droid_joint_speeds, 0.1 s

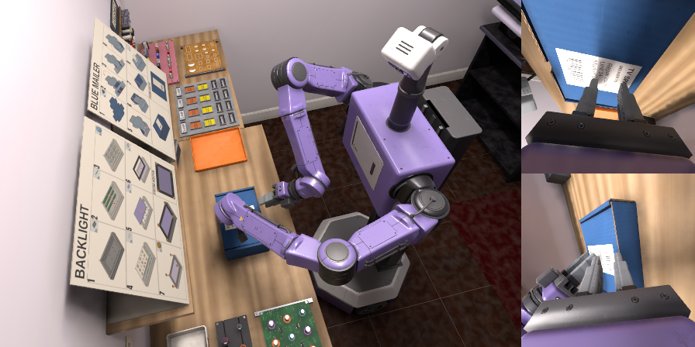R joints 125 -2 56 117 -82 -96 67, 459 -8 118, 74 -25 -63, -65 1 -76, 22. L joints 94 22 78 75 -46 -73 -24, 576 -2 95, -1 -42 -91, 100 -1 0, 35. Torso joints 726. Base. Camera 556 616 1184, -8 -57 -82, -97 23 -6

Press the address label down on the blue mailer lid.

[0.10, 1.22, -0.15, 0.65, -0.63, 0.57, -0.66, 0.67, -0.06, 0.05, -0.04, 0.10, -0.10, 0.11, 0.00, 0.63, -0.002, 0.000, 0.000, 0.00]
